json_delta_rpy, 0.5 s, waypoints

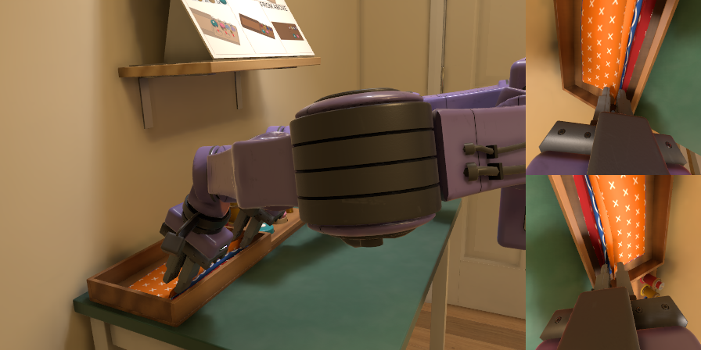R 570 135 47, 50 2 -87, 86 4 50, 15. L 563 326 47, 50 1 -87, -87 -4 -50, 15. Base. Camera 90 794 373, 52 -82 -24, -85 -53 -5

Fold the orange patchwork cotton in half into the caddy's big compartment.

{"right": {"position": {"x": -13.0, "y": -1.0, "z": 23.7}, "rotation": {"roll": 0.0, "pitch": -0.2, "yaw": 0.1}, "grip": 0.25}, "left": {"position": {"x": -13.1, "y": -1.0, "z": 23.7}, "rotation": {"roll": 0.2, "pitch": -0.5, "yaw": 0.0}, "grip": 0.25}}
